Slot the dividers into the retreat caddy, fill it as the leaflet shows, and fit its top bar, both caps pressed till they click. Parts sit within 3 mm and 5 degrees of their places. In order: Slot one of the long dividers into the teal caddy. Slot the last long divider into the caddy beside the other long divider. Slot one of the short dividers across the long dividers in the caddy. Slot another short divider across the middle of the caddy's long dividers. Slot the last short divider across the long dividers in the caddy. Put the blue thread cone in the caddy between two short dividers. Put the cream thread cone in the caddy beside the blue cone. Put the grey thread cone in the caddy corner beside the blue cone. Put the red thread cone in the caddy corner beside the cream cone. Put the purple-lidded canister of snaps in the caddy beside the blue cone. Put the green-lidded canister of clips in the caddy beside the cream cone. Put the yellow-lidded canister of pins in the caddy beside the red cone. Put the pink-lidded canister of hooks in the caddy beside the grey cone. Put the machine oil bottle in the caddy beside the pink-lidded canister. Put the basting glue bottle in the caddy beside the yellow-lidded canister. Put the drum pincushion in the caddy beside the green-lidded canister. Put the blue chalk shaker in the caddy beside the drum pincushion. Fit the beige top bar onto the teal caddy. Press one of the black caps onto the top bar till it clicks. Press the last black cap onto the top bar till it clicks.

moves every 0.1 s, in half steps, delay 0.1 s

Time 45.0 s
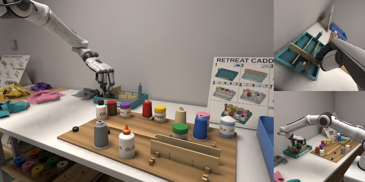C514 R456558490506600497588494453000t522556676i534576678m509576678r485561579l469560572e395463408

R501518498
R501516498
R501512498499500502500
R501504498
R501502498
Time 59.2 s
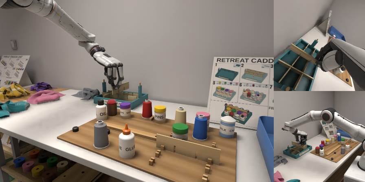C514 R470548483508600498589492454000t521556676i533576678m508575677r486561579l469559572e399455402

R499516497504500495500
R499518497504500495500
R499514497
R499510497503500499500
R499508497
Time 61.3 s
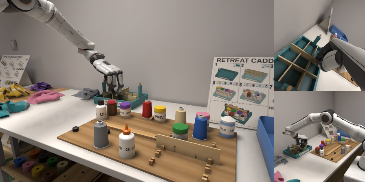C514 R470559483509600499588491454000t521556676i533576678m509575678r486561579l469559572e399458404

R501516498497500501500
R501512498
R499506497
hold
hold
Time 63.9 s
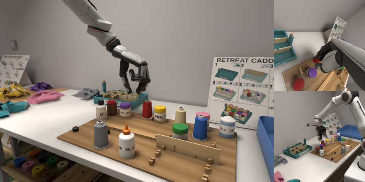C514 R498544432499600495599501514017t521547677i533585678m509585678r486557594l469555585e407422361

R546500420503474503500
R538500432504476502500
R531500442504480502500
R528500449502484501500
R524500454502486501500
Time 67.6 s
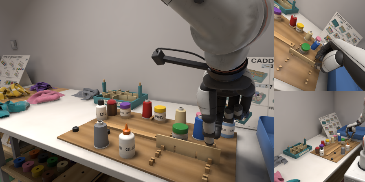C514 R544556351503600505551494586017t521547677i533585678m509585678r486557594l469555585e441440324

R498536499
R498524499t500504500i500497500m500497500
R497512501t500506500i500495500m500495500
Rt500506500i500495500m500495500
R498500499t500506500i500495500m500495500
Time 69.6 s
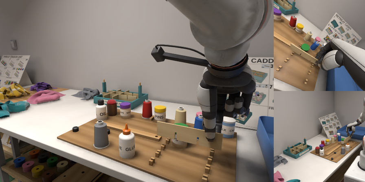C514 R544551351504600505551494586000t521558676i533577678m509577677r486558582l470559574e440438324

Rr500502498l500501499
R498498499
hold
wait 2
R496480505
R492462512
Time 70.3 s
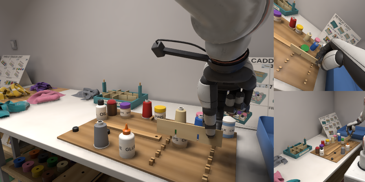C514 R544550351503600505551494586000t521558676i533577678m509577677r486560580l469560572e439438324

R481448535500502500500
R468448560500506500500
R458454582500514500500
R453466593500520500500
R451476596500528500500
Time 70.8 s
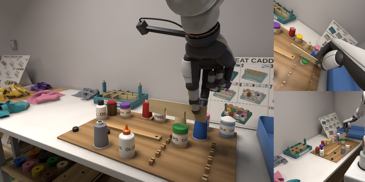C514 R536537368504600505559493580000t521558676i533577678m509577677r486560580l469560572e427426331

R449480595500534500500
R451484592500534500500
R455486587500532500500
R463488571500524500500
R471490553500518500500
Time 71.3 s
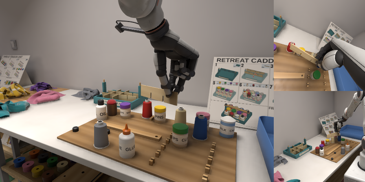C514 R524533392505600504580494559000t521558676i533577678m509577677r486560580l469560572e412418340

R476492542500516500500
R476492542500516500500
R477492540500514500500
R480492539501514498500
R480492539501514498500
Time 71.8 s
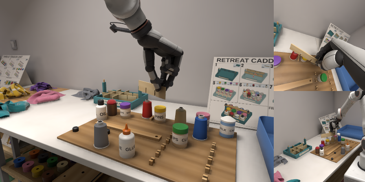C514 R518532403506600503588494547000t521558676i533577678m509577677r486560580l469560572e407416344

R479494536500514500500
R479494536502514501500
R480494539500514500500
R476492546500518500500
R474490552500520500500
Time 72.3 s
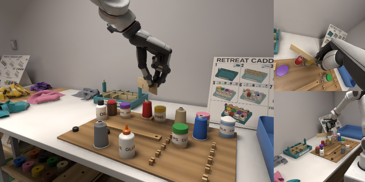C514 R513530414506600503594494534000t521558676i533577678m509577677r486560580l469560572e404416349

R469490556500522500500
R465490565500526500500
R458488582500532500500
R454484595500534500500
R450486598498536499500
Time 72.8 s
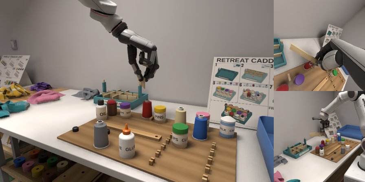C514 R504528432506600502599494511000t521558676i533577678m509577677r486560580l469560572e402418356

R449488595498536499500
R451490596500534500500
R451496596500534500500
R451508596500536500500
R454530589499534502500
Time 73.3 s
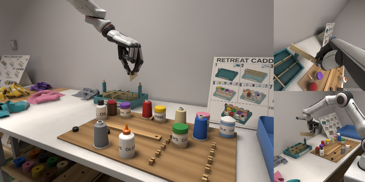C514 R490526461508600499596492473000t521558676i533577678m509577677r486560580l469560572e403431381

R459552580501532503500
R467572562501526503500
R479584536499518502500
R490576517502510501500
R497556507502504501500
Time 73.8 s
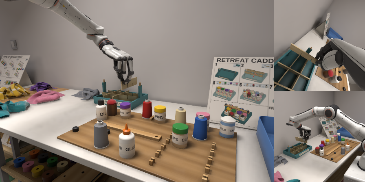C514 R483542476507600497588492453000t521558676i533577678m509577677r486560580l469560572e404450397

R499528502
R499512497
R499502497
hold
hold
hold
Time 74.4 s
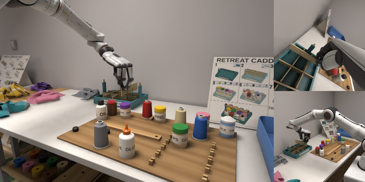C514 R482549476507600498588493453000t521558676i533577678m509577677r486560580l469560572e405455400

hold
R502498496
R503498495
hold
R499498497
hold
R499500497
R499508497503500497500
R499516497506500496500
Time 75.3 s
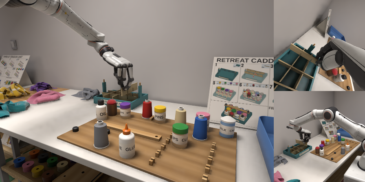C514 R483549476507600498588493453000t521558676i533577678m509577677r486560580l469560572e405454399

R499516497505500498500
R499514497
R499512497503500499500
R499508497503500499500
R499502497
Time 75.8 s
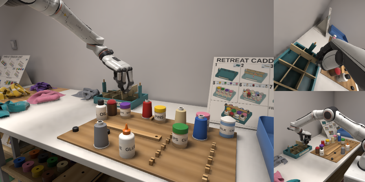C514 R483553476508600501588493452000t521558676i533577678m509577677r486560580l469560572e405454399

hold
hold
hold
R498502499
R498504499
R498504495
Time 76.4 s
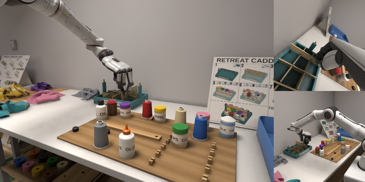C514 R482554476509600502588493452000t521558676i533577678m509577677r486560580l469560572e405453399

R497502492
R498502495
R499504497499500502500
R501506498497500503500
R500508500
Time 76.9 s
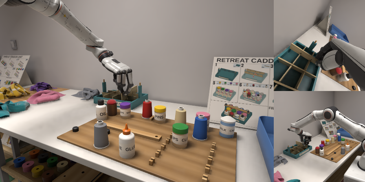C514 R482556476508600501588494452000t521558676i533577678m509577677r486560580l469560572e405454399

R500514500497500501500
R501516498
R501518498497500501500
R499518497
R498516499
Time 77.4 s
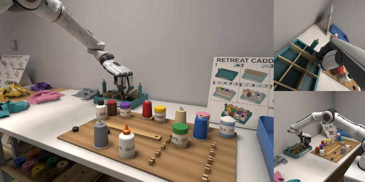C514 R483560476507600498588493453000t521558676i533577678m509577677r486560580l469560572e406458401

R498514499499500502500
hold
R501502498500500500500
hold
hold
R499500497t501518494i498491497m500492497r500501499
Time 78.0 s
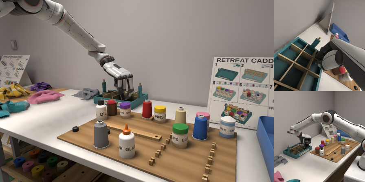C514 R483562476506600498588493452000t521558676i533577678m509577677r486560580l469560572e406460402

Rt500506498i499497499m500497499r500501500
Rt500499500i500501500m500501500r500499500
Rt500499500i500501500r500499500
Rt500499500i500502500m500502500
R501494498t500498500i500502500m500502500
R501482498t500494500i500506500m500506500r500500502l500499502
R501468498t500497500i500502500m500502500r500499502
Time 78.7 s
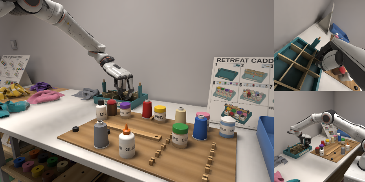C514 R482562476506600498588493453004t521555677i533580678m509580678r486560580l469560572e406460402

R504450491t500493500i500506500m500506500r500498508l501497507
R511440481l500499505
R525448465l501498507
R533466453r500500503l501498505
R528480458r500500503l501498504
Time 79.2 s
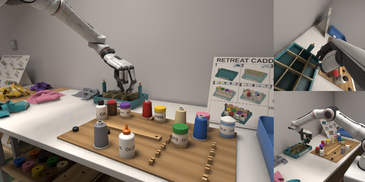C514 R485550472507600498588493453019t521547677i533587678m509587678r486557588l469557580e406452398

R520484472r500500503
R509492485r499500503l500500502
Rr499500503
hold
R498498499r500500501
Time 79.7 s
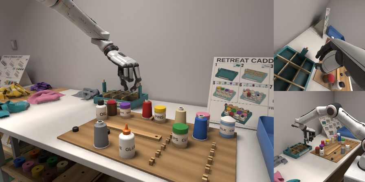C514 R490547466506600498588494453020t521546677i534587678m509587678r486557593l469555585e408448394

hold
hold
Rt500498500i500503501m500499500
Rt500485503i499518504m499490491
Rt500464504i498540504m498474466
Rt501453500i494547499m499476444
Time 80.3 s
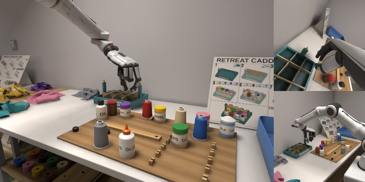C514 R490547466506600498588493453025t521542677i533593680m509584675r486557593l469555585e408448394

Rt501455495i490540494m501487448
Rm502501466
Rt500486497i494509497m501502485
hold
Rm500500498
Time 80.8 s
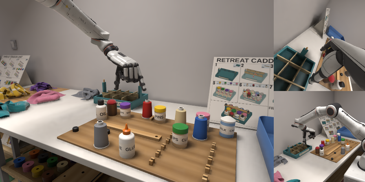C514 R490547466506600498588493452099t521484675i522648677m509562607r486557593l469555585e408448394

Rm500500499
R504494491t500505501i500495501
R515486478t500511502i500490502
R528482458t500513501i500489501
R546484435t500513500i500488500
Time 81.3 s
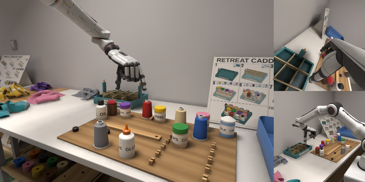C514 R493545461507600498588493453084t522495677i521638678m509562606r486557593l469555585e409445391

R557490420501498503500t500510500i500489500
R565494411t500511500i500488500
R564496409501498503500t500512500i500487500
R564498409501498503500t500511500i500488500
R564498409500498500500t500510500i500488500
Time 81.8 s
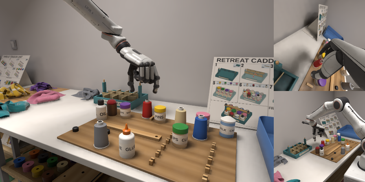C514 R508544440504600499589496454058t522511677i522620678m509562606r486557593l469555585e414438381

R564500410500498500500t500510500i500488500
R564500410499498502500t500510500i500488500
R566498409501498503500t500509500i500495500
R564498410502498501500t500503500i500499500
R564498409500498500500t500504499i500493499m500500499r500500499l501500499
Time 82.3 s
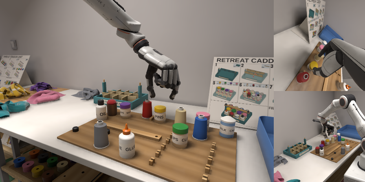C514 R528545414501600500590499457036t522526677i522605678m509562606r486557593l469555585e422434367

R564498409500498500500t500501500i500497500m500501500r500500501l501500500
R564500409500498500500t500502500i500499500m500501500r500500501
R563500412500498500500t500511499i500491499m500500498r500500498l500500498
R560500418500498500500t500502500i499500500m500500501r500499500l500500499
R549498432t500505499i500496499m500499500r500500499
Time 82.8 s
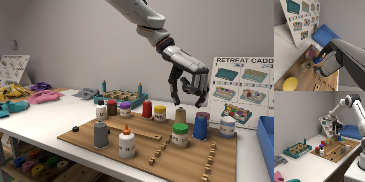C514 R544545392499600500591501459025t522533676i522598678m509562604r486557592l470555584e429435359

R533496452t499497501i499505501m500500502r500500502l500500501
R518496471
Rr500500501
Rl501500500
hold
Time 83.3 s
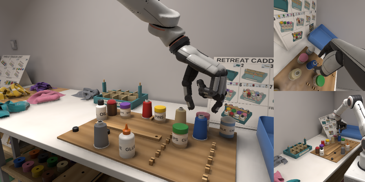C514 R551545383500600500591500459030t521531677i521602679m509562606r486557594l469555585e433436355

R498498499
hold
hold
R496496500
hold
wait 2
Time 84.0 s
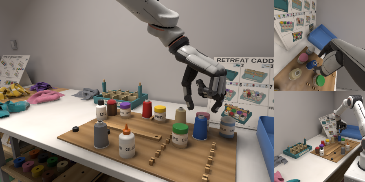C514 R551545383500600500591500459030t521531677i521602679m509562606r486557594l470555585e433436355

R498510499
R496522498
R496536498
R498540499
R498536499
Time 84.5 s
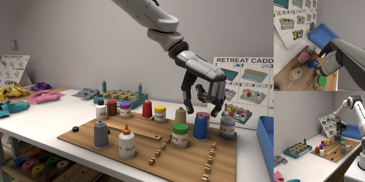C514 R551551383500600500591500459030t521531677i521602679m509562606r486557594l470555585e435439356

R498524499t500505500i500495500
R496510498t500507500i500493500
R496504498i500493500
Rt500506499i500493499
Rt500505499i500493499
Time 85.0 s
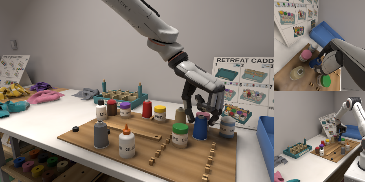C514 R551556383500600500591500459021t521537677i521596679m509562606r486557594l470555585e436441356

Rt500501499i500497499
Rt501507498i501491498m500500498r500500498l500500499
Rt501514497i502485496m500499495r500500496l501500496
Rt502520496i503481495r500500496
Rt502519495m500500495r500500496l501501496
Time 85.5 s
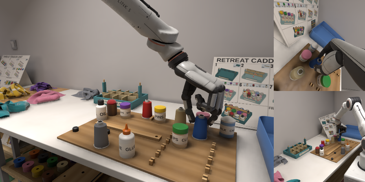C514 R551557383500600500591500459017t521539676i522592678m509561602r486557590l470555581e436441356

Rt502519495m500500495r500500496l501501496
Rr500500496
Rm500500496r500501496l500501497
Rm500500496r500501496l500501497
R496496500
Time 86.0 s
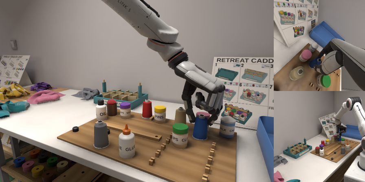C514 R551556383500600500591500459017t521539676i522593678m509561595r486557584l470557576e436441356

Rm500500496r499501496l500501497
hold
Rm500501497r499502498l500501498
hold
R498486499m500502498r500502499l500501499
R496468498
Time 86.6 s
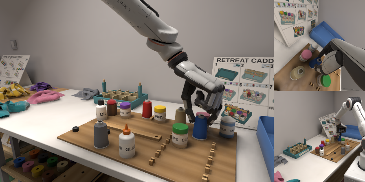C514 R551556383500600500591500459017t521539676i522593678m509562590r486559580l469559573e436440356

R494442504r500502499
R490418513500498500500
R482408534500494500500
R469414556500490500500
R459432578499488502500
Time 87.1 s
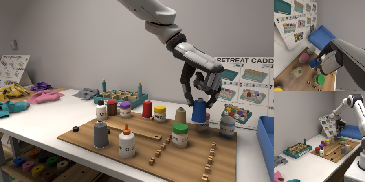C514 R549541386501600500592500461018t521539676i522593678m509564589r486561580l469560572e430434355

R454452589499486502500
R450468598501484503500
R450478598502484501500
R451486596500482500500
R448488597500482500500
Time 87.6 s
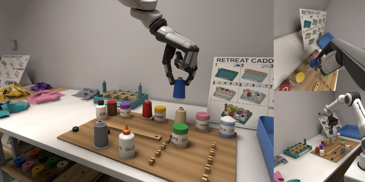C514 R536528413500600500597500475018t521539676i522593678m509564589r486561580l469560572e421430363

R448488597502484501500
R449488600502484501500
R449488600502482501500
R449488600502482501500
R451488596502484501500
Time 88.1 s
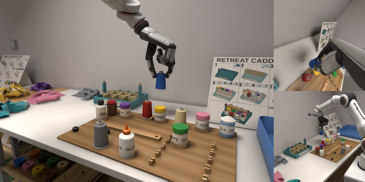C514 R524526438500600499599500489018t521539676i522593678m509564589r486561580l469560572e417432370

R451488596502484501500
R450488598502484501500
R450488598502482501500
R450488598502482501500
R451488596502484501500
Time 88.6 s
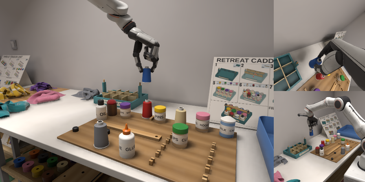C514 R510523465500600499600500505018t521539676i522593678m509564589r486561580l469560572e414437380

R450492598502484501500
R451498596503484499500
R451512596503482499500
R454532594502484501500
R462554577502488501500
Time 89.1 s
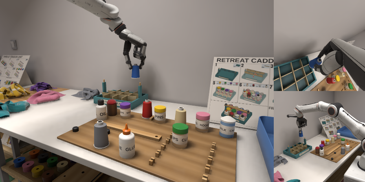C514 R496524495500600499598500522018t521539676i522593678m509564589r486561580l469560572e412454396

R473574554503490499500
R486572531
R495556511
R499530502
R501512498
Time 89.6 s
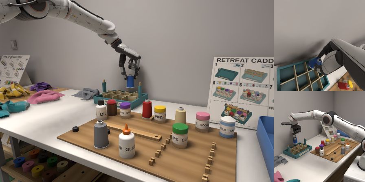C514 R491541506500600499596500528018t521539676i522593678m509564589r486561580l469560572e411464402

R502502496502500501500
hold
R499496497
R499498497
R502498496
